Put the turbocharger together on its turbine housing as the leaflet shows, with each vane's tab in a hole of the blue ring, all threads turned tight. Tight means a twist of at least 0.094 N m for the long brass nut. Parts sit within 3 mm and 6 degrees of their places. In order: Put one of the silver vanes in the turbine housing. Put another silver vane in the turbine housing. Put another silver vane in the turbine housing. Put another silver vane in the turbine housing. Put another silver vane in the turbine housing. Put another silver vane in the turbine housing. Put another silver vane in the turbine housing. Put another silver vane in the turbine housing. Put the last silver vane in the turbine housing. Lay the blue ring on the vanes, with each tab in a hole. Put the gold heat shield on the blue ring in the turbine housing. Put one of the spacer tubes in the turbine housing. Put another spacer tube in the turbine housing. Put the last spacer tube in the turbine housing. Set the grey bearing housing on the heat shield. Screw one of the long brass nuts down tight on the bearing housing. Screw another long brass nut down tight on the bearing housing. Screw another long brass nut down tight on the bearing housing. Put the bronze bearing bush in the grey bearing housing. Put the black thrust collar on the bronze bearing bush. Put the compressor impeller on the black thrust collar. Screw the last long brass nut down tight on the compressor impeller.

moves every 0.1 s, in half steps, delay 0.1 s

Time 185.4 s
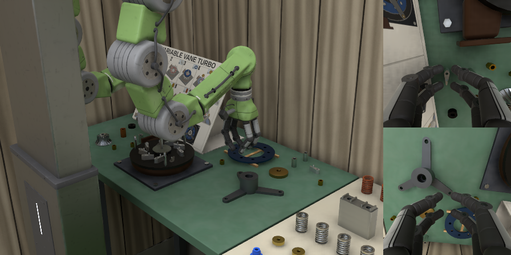C523 R529668597500600500425500566014t519485647i518515647m482514647r482486646e477622541 L459688672499600500416499445013t519514646i518485647m482486647r482514646e411624613

L500520498
hold
hold
hold
hold
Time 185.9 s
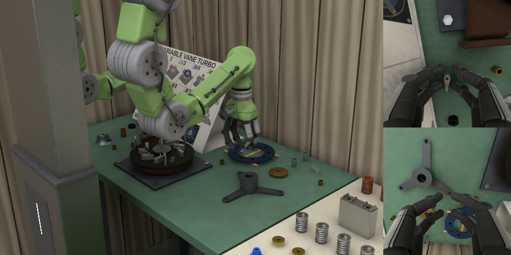C523 R529668597500600500425500566014t519485647i518515647m482514647r482486646e477622541 L459690672500600500416500445013t519514646i518485647m482486647r482514646e411625613

Lt500498500i500503500m500503500r500498500
Lt500496500i500505500m500505500r500496500
Lt500496500i500505500m500505500
Lt500496500i500505500m500505500r500496500
Lt500496500i500505500m500505500r500496500
